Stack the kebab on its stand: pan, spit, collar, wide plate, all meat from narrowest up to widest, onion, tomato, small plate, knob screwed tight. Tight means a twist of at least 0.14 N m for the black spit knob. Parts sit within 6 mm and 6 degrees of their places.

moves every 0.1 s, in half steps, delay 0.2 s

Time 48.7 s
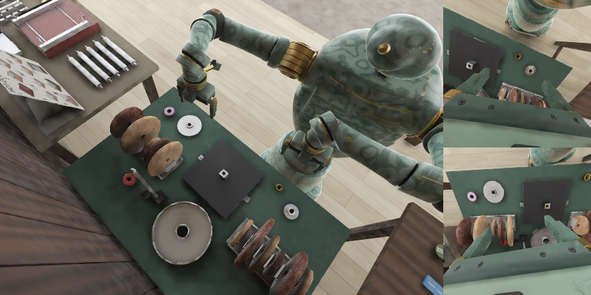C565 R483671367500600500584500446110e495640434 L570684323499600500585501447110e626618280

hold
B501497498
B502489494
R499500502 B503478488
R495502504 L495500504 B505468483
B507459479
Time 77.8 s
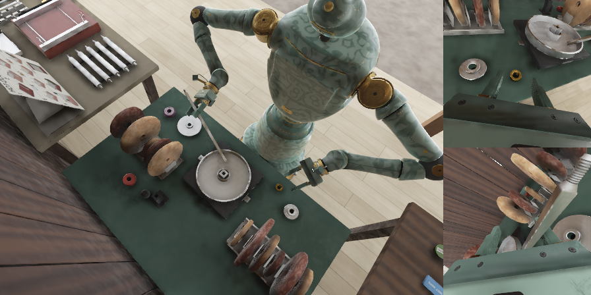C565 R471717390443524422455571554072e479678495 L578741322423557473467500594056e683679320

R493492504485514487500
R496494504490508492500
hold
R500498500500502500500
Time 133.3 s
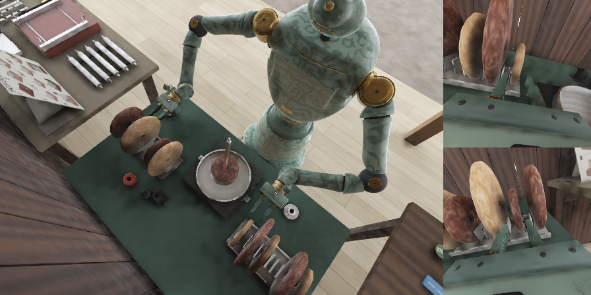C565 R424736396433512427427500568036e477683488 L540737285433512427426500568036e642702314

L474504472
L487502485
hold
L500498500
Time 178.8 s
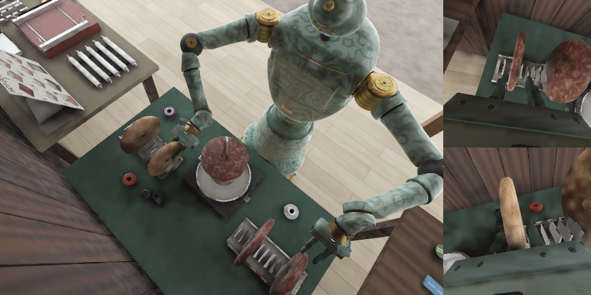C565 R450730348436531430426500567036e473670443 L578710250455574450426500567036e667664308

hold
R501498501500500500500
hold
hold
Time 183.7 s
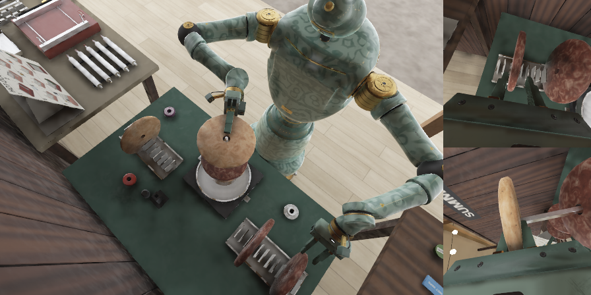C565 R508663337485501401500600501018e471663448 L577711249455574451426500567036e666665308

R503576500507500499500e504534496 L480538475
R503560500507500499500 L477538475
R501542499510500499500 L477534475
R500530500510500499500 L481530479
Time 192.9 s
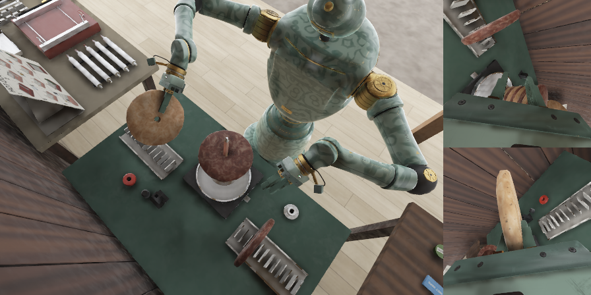C565 R451674366461551423455562564018e473647479 L543691298430560462431429514036e651666304

R569436483451512482500 L512524454474530459500
R569436483451510482500 L511522452475530461500
R573436482451508482500 L511522452476530459500
R582444474454502480500 L512520454475528461500
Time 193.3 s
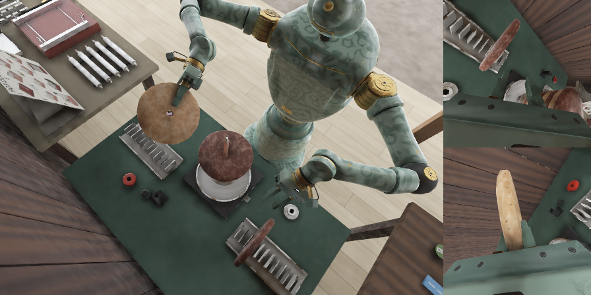C565 R466660362458526413471587540018e473650480 L545697288443574464419458541036e648662303

R594456463460496477500e490504436 L511520455475528461500
R598474453470486479500e495504426 L509516462479524468500
R596490448481478482500e498508429 L507510472485516478500
R594502446488474484500e499512433 L505504487492508488500
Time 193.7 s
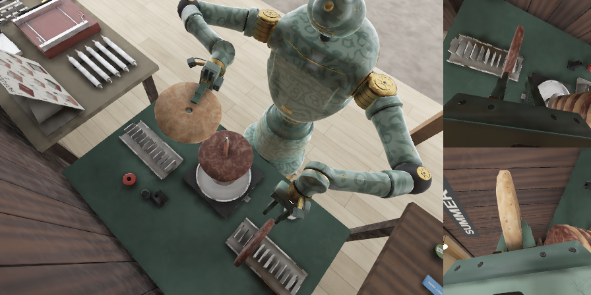C565 R484650355459505409486598511018e471652469 L547702278458582461423491563036e642661303

R592510446492472485500e501516436
R577510454493474490500e504516448
R558508466495480491500e505514461 L501498501
R532504482e502508476
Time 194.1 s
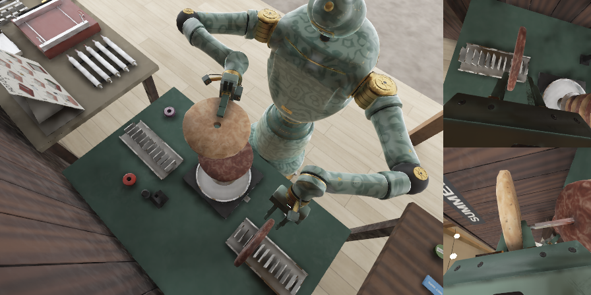C565 R504651343478501402497600502018e471654454 L548703275462583459426500568036e640660303

hold
L501498501
R500496503497498500500
hold
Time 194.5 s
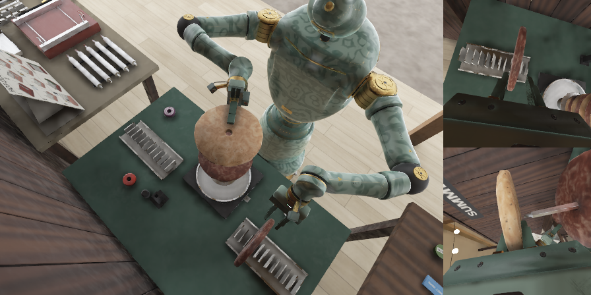C565 R509652339485501401500600501018e472655448 L548703275462583459426500567036e640660303

R500496503496500501500
hold
hold
hold
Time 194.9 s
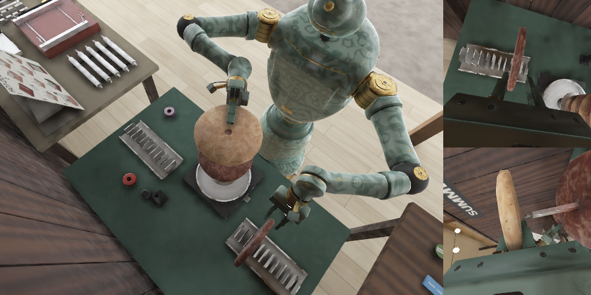C565 R509652339485500401500600500018e471656449 L548703275462583459426500567036e640660303

R497500497
R495506494
R497518494
R500528500
R501532501
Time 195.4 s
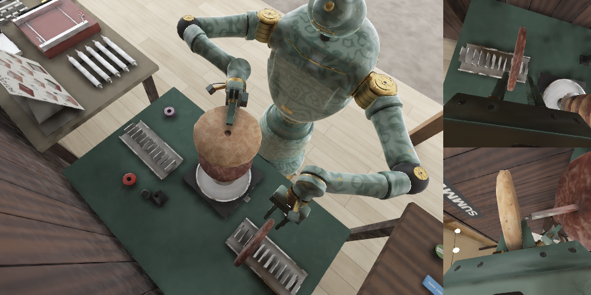C565 R508653339486500401500600500018e471657449 L548703275462583459426500567036e640660303

R500530503
R501516501
hold
hold
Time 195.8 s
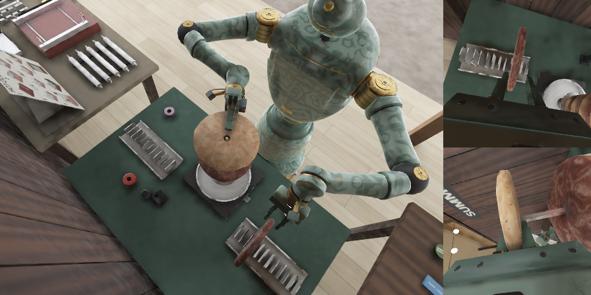C565 R508661338485500401500600500018e471662449 L548703275462583459426500567036e640660303

R503496503
hold
hold
R501494501
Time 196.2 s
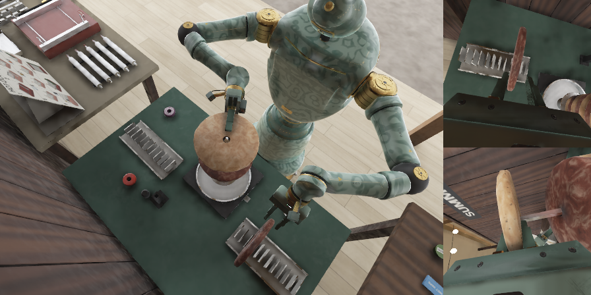C565 R508662338485500401500600500018e471663449 L548703275462583459426500567036e640660303

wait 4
R503494503
hold
hold
hold
R501516501500500500500 L496516490
R500536500503500500500e501510499 L494532478
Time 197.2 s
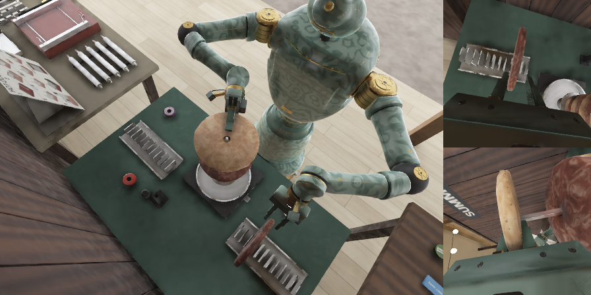C565 R509661338485500401500600500018e471663449 L548703275462583459426500567036e640660303

R499544499504500499500e501512499 L487542474
R501542499504500499500e500516500 L483544475
R501542501506500500500e501520499 L483546478
R500538500506500500500e501518499 L483544478
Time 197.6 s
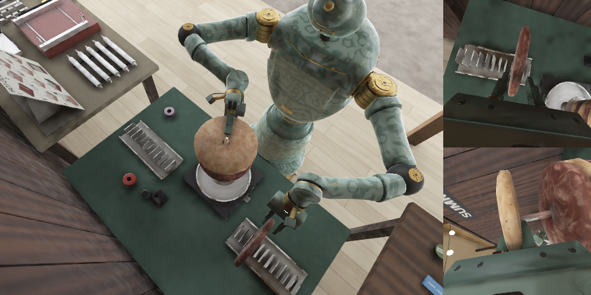C565 R508668338485503401501600503018e471665449 L546709271462583459426500567036e638663303

R501534499507500499500e502510496 L481540479
R501526499507500499500e502504496 L482532484499500501500
R501514501504500499500e500502500 L492520491
Re500502500
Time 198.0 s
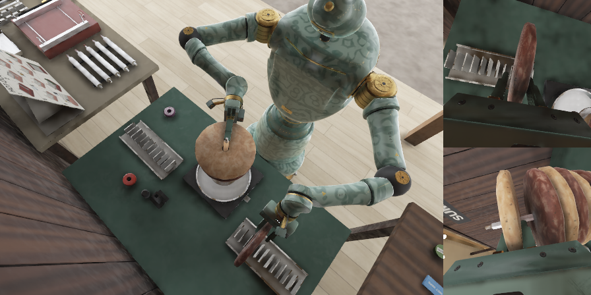C565 R508677338486509401501600509018e472668448 L542719266463583459426500568036e632668303

hold
hold
hold
R500496500499500501510 L501498501500500500464
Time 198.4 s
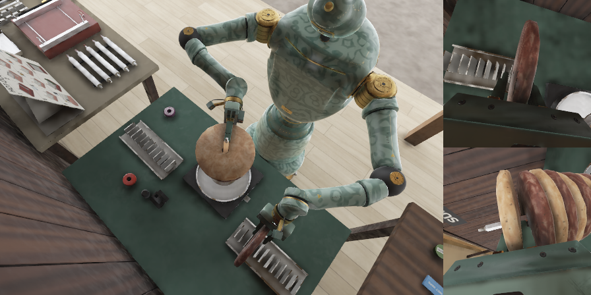C565 R508680338486512402502599512018e472668448 L541721265462583459426500568036e631670303

hold
hold
hold
hold
hold
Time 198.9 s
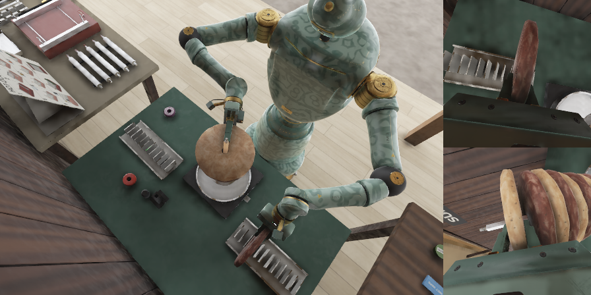C565 R508679338486512402502599512029e472668448 L541721265462583459426500568018e631670303

R496498504514500498500 L505466506e506478497
R488500514529502496500 L511432512
R467496541530512494500 L512400516498500504500
R446496568524522494500 L514390525498498510500
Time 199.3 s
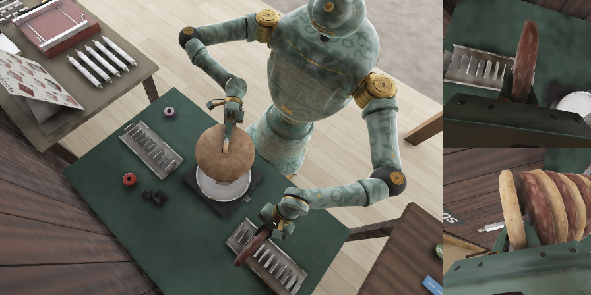C565 R508680338486515402502599515029e471666448 L541720265463584459426500568018e631668303

R431496582523526495500 L511386536506492527500
R428498585521528497500 L508394544512488543500
R425506587518526502500 L506402548515484549500
R419520593517522509500 L506406548516484553500
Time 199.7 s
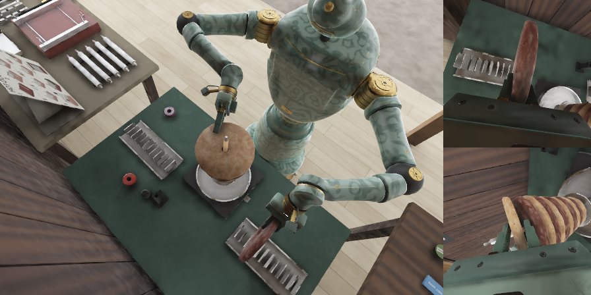C565 R497680350474534410510594533029e470656458 L544699270457581460425492565018e638660303

R428550587523506522500e510510591 L505408550516484553500
R441574584531490534500e517516587 L506408548516484553500
R447584581535484538500 L508406547516484553500
R448586583535482538540 L508408547516484553500
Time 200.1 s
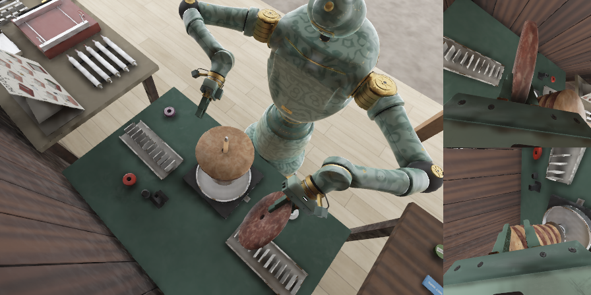C565 R481685368460544419507589545028e471656477 L545681281433565463428456553018e651659304

R447586584535482538540 L509408546516484553500
R447584584536482540540 L511410547516486553500
R447582581536482540525 L505416550517486552500
R447582581537482537500 L496428555517488552500
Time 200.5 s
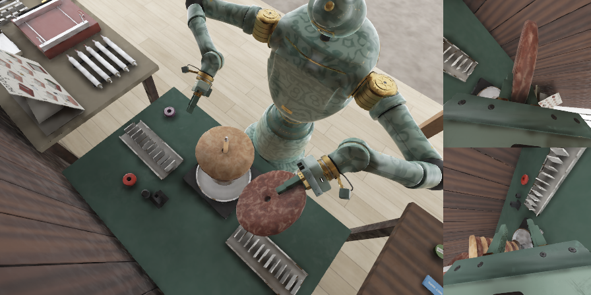C565 R470704386456551426476572565057e477661495 L546661290417539459446425537018e660659306

R447582581537482537500 L471462572520496549500e464520490
R445582582536480540500 L446492590522504548500e431538484
R445580580535482538500 L431508590520510533500
R448576577532484535500 L425508587519516521500
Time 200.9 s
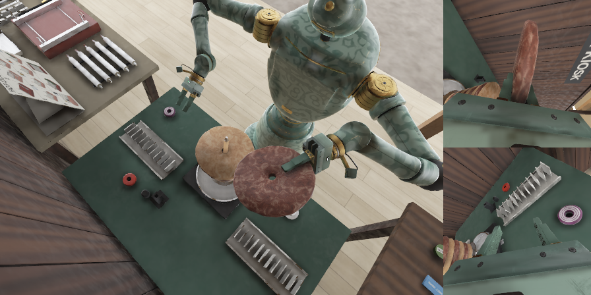C565 R458722403450557435449541575068e483665506 L544648303411512455477405522018e658662305

R460560563527486530500 L425508584518520514500
R471546548520490522500 L424510583517522509500
R486524526511494512500 L436508569514520506500
R497506508 L451502553510514505500
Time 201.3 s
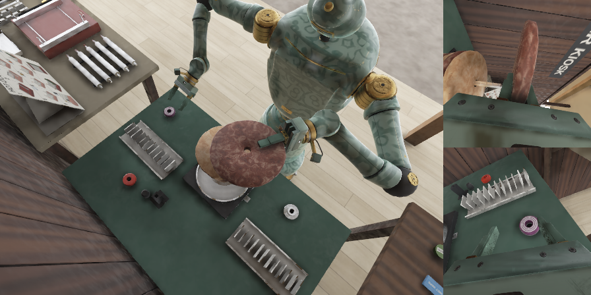C565 R447738419443558442432507573082e486666510 L528650322406501466496400508018e637671303

L476498530504508504500
hold
L503498500
hold
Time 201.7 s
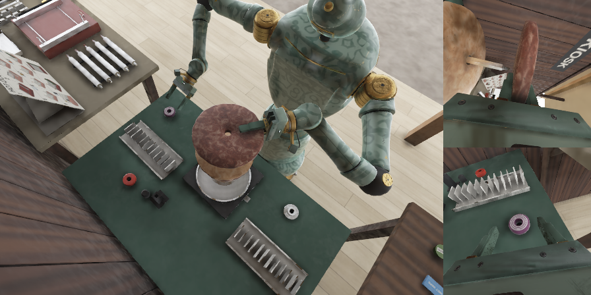C565 R445741422442557443430500571082e487666511 L517652333403501476499400500018e624674305

L501496501498500504500
L501494501
hold
hold
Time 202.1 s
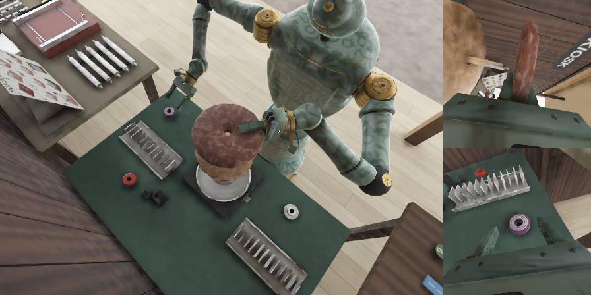C565 R445741422442558443430500572082e487666511 L517652333403501477499400500018e624675305

hold
hold
R500500500
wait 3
L500500500
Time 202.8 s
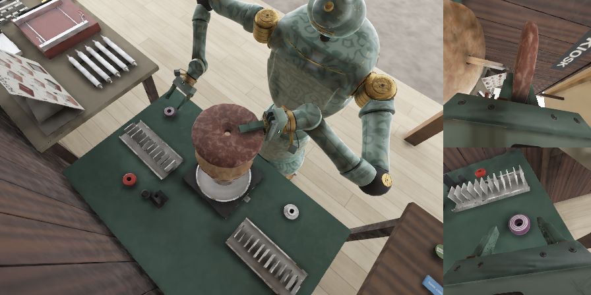C565 R445741422442558443430500572082e486667510 L517652333403501477499400500018e624675305

L499506499
L500518500e507510502
L503528500
L503532500500500503500
L501530501
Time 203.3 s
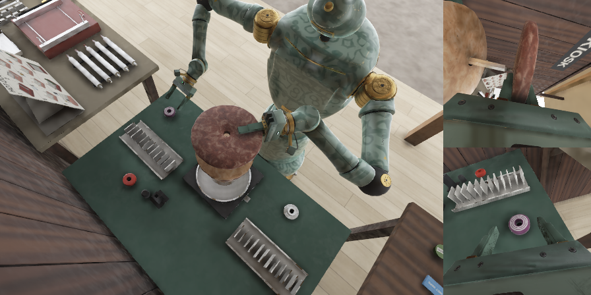C565 R445741422442558443430500572082e486666510 L516655333403500477499400500018e625676305

L500518503
hold
hold
hold
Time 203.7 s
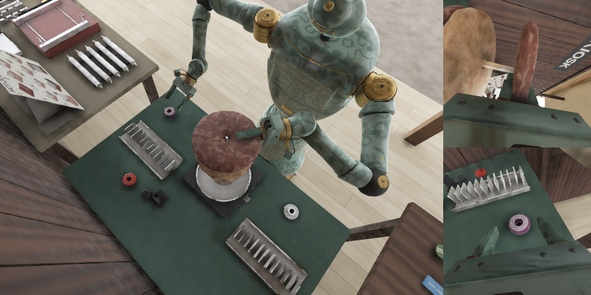C565 R445741422442558443430500572082e486666510 L516662333403501477499400500018e626681306

hold
R491514490 L503514500500500500500
R478528479 L501534499502500496500
R476534476501500501500 L499544496502500493500
R481532482 L500540497502500493500
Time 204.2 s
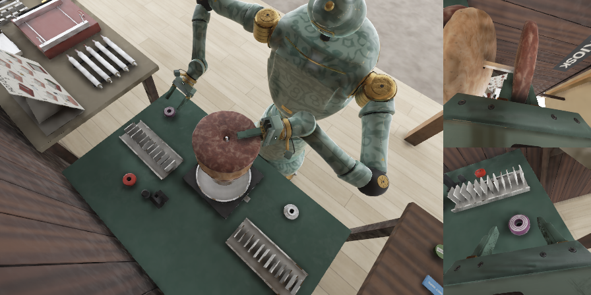C565 R444742421442557443430500572082e485667509 L516663333403501477499400500018e627681306

R486530488 L503534500502500493500
R489526491 L501528499500500494500
R495514494 L500514500500498497500
hold
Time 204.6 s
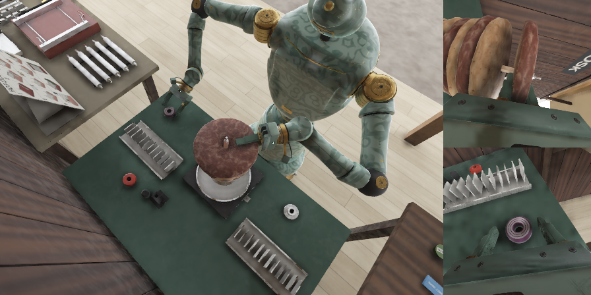C565 R440750417441558443430500572082e480670501 L516673332403509477491400498018e628684307

R501498501 L501494501500500503500
hold
hold
R500498500500500500469 L500496500500500500510
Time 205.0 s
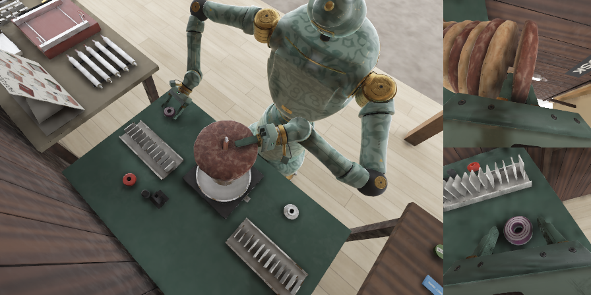C565 R439752416441558443430500572082e479671499 L516675332403512477489401497018e628684307

hold
hold
R501500501
hold
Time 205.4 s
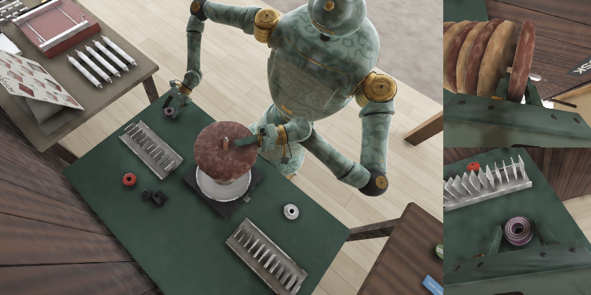C565 R439752416441558443430500572057e479671499 L516675332403512477488401497029e628684307

R501500501500500500494
L501498501500500500500
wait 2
R501470501 L504500496502500487500
R503440497 L510500488505498476500
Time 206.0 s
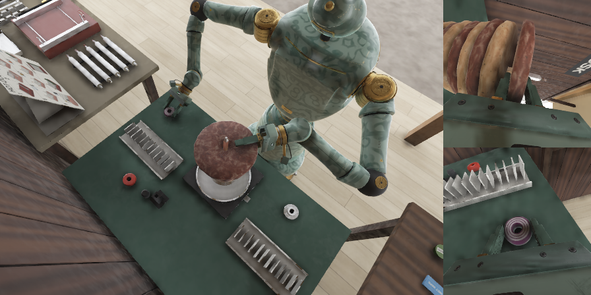C565 R439752416441558443430499572056e479671499 L516675332403511477489401497029e628684307

R512418484500496500500 L530496473507492475500
R524408467500490500500 L549498458507486475500
R539406448500484500500 L565498446507480478500
R548408434500478500500 L572496440507476480500e554456491
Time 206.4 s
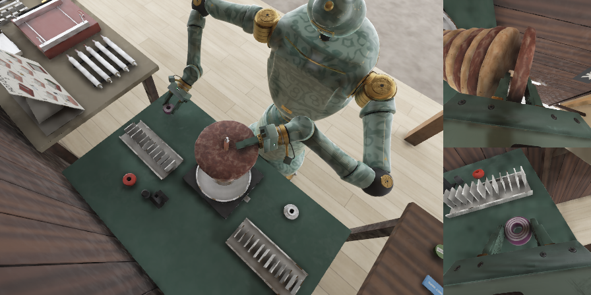C565 R440742415442558443430499571055e482667503 L518675329406524475477403494029e629678305

R553410427500476500500 L575496437505474485500
R554408426497476500500 L577496433505474487500
R554408426497478500500e481476471 L583496427503478492500
R553408427500478500500e478466461 L586498425502484496500
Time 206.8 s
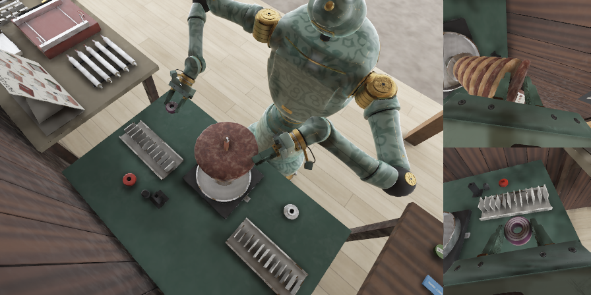C565 R449722402450558435420499560055e482664504 L533675316416537462466407485028e640669303

R554410429500476500500 L584500426
R554410429500478500500 L579500433500498500500
R554410429500478500500 L565498446
R554410429500478500500 L548498461
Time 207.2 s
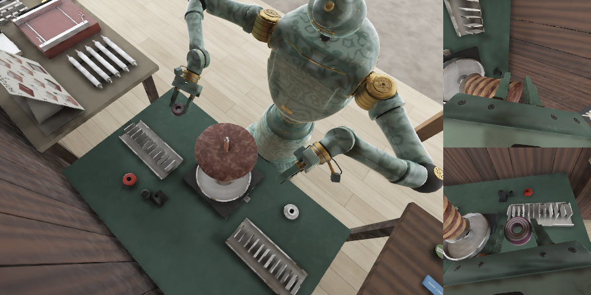C565 R461703386462557427411500546055e478658496 L551674301422541453465409479028e661666306

R553410427499478499500 L524498478
R553410430500476500500 L507500493
R553408430500476500500e500438441
R554410432499478499500
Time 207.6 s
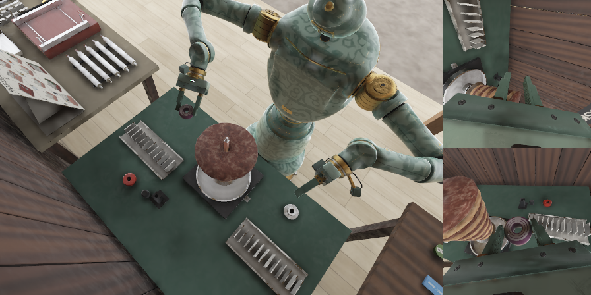C565 R472683370474558422405500531055e474648483 L561674292422541453465409479028e674664312

R555410433499478499500
R552414436499478501500
R542430445499482501500
R532448460499488499500
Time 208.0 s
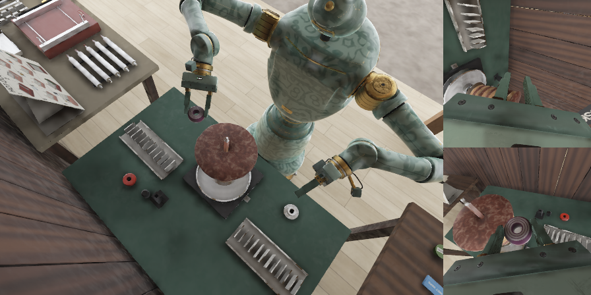C565 R483664355488558419401500514055e475635469 L562674292422541452465409479028e675664312

R518470481499494499500
hold
hold
hold
